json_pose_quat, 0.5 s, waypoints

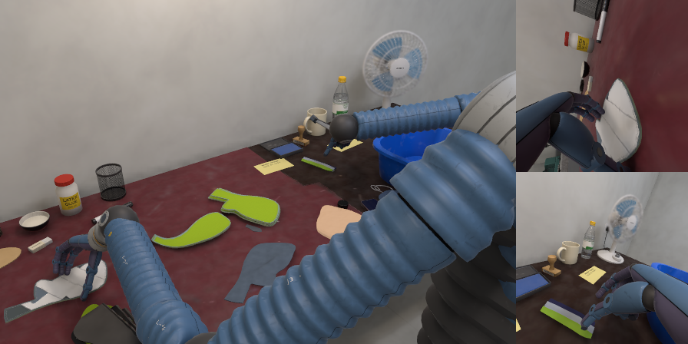R 845 -227 830, 53 -3 -85, 26 -95 19, 24, tips 16 13 145, 15 68 143, 6 35 79, -9 32 70. L 762 683 757, -4 53 -85, -99 -14 -4, 98, tips 14 16 142, 21 -97 142, 6 -98 142, -10 -99 138. Camera -229 779 1550, 73 -48 -49, -56 -83 -2
{"right": {"position": [0.845, -0.227, 0.830], "rotation": [0.057, 0.949, 0.151, 0.269], "gripper": 0.024, "thumb": [0.016, 0.013, 0.145], "index": [0.015, 0.068, 0.143], "middle": [0.006, 0.035, 0.079], "ring": [-0.009, 0.032, 0.070]}, "left": {"position": [0.762, 0.683, 0.757], "rotation": [0.196, -0.729, 0.626, 0.194], "gripper": 0.098, "thumb": [0.014, 0.016, 0.142], "index": [0.021, -0.097, 0.142], "middle": [0.006, -0.098, 0.142], "ring": [-0.010, -0.099, 0.138]}}

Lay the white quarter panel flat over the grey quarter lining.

{"right": {"position": [0.846, -0.227, 0.829], "rotation": [0.058, 0.950, 0.152, 0.269], "gripper": 0.022, "thumb": [0.015, 0.014, 0.145], "index": [0.015, 0.069, 0.143], "middle": [0.006, 0.034, 0.080]}, "left": {"position": [0.761, 0.684, 0.749], "rotation": [0.192, -0.727, 0.628, 0.199], "gripper": 0.085, "thumb": [0.015, 0.005, 0.142], "index": [0.023, -0.090, 0.142], "middle": [0.006, -0.091, 0.142], "ring": [-0.010, -0.092, 0.138]}}
